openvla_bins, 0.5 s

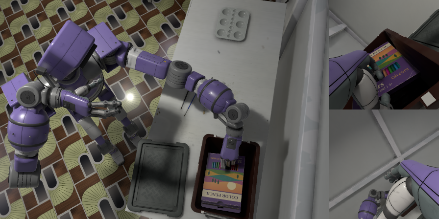R -174 -51 886, 79 -34 50, 58 67 -46, 96, tips 15 -12 123, 21 106 124, 4 106 125, -13 107 122. L 250 206 1161, 14 58 80, 31 -79 52, 20, tips 15 -21 107, 18 -67 107, 6 -44 70, -10 -41 62. Camera 1265, -10 -40 -91

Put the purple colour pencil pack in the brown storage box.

128 128 128 128 128 128 255 128 128 128 128 128 128 128 128 128 128 128 128 130 132 138 132 129 127 43 128 128 128 128 128 128 128 128 128 128 128 128
